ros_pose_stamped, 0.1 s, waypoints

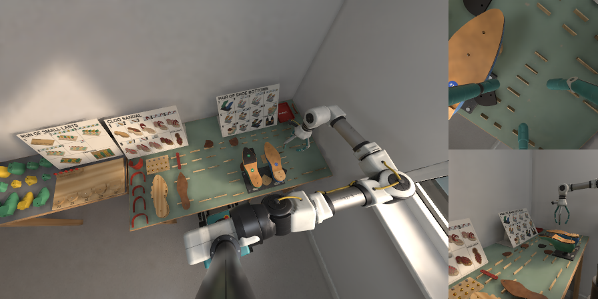R 348 -534 967, -1 4 -100, 8 -100 -4, 76, tips 0 -44 200, 38 22 199, -38 22 199. Base. Camera 51 -30 1879, 39 -11 -91, -29 -96 -1
pose: {position: {x: 0.3484, y: -0.5339, z: 0.9665}, orientation: {x: -0.999, y: -0.039, z: 0.003, w: 0.021}}
gripper: {position: 0.0757}
thumb: {thumb_x: 0.0000, thumb_y: -0.0443, thumb_z: 0.1996}
index: {index_x: 0.0382, index_y: 0.0221, index_z: 0.1991}
middle: {middle_x: -0.0384, middle_y: 0.0222, middle_z: 0.1993}
base: {forward: 0.0000, left: 0.0000, turn_left: 0.000}

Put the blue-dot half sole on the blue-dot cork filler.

pose: {position: {x: 0.3684, y: -0.5694, z: 0.9587}, orientation: {x: -1.000, y: 0.002, z: 0.001, w: 0.012}}
gripper: {position: 0.0892}
thumb: {thumb_x: 0.0000, thumb_y: -0.0514, thumb_z: 0.1996}
index: {index_x: 0.0437, index_y: 0.0253, index_z: 0.1991}
middle: {middle_x: -0.0446, middle_y: 0.0255, middle_z: 0.1993}
base: {forward: 0.0001, left: 0.0001, turn_left: 0.000}
